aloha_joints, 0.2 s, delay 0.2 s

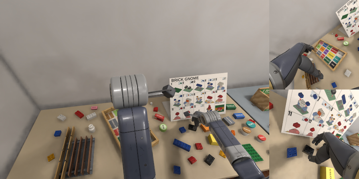R joints 69 42 -73 65 24 -48 28, 541 -467 50, 0 0 -100, 88 -47 0, 47, tips 15 16 124, 23 78 125, 6 78 125, -10 40 66, -21 39 60. L joints -82 65 46 103 -66 -98 -1, 425 -48 381, 0 0 -100, -100 0 0, 96, tips 15 12 123, 21 -106 124, 4 -106 125, -13 -107 122, -28 -104 102. Torso joints 651. Base. Camera 117 -16 761, 75 -12 -65, -15 -99 0
[-1.426, 1.133, 0.802, 1.797, -1.160, -1.713, -0.018, 1.00, 0.015, 0.012, 0.123, 0.021, -0.106, 0.124, 0.004, -0.106, 0.125, -0.013, -0.107, 0.122, -0.028, -0.104, 0.102, 1.197, 0.730, -1.271, 1.139, 0.411, -0.842, 0.481, 0.49, 0.015, 0.016, 0.124, 0.023, 0.078, 0.125, 0.006, 0.078, 0.125, -0.010, 0.040, 0.066, -0.021, 0.039, 0.060, 0.651, 0.000, 0.000, 0.000]

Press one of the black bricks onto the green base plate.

[-1.427, 1.133, 0.802, 1.798, -1.161, -1.713, -0.018, 1.00, 0.015, 0.012, 0.123, 0.021, -0.106, 0.124, 0.004, -0.106, 0.125, -0.013, -0.107, 0.122, -0.028, -0.104, 0.102, 1.158, 0.706, -1.263, 1.048, 0.392, -0.760, 0.482, 0.50, 0.015, 0.015, 0.124, 0.023, 0.078, 0.125, 0.006, 0.078, 0.125, -0.010, 0.041, 0.066, -0.021, 0.039, 0.060, 0.651, 0.000, 0.000, 0.000]
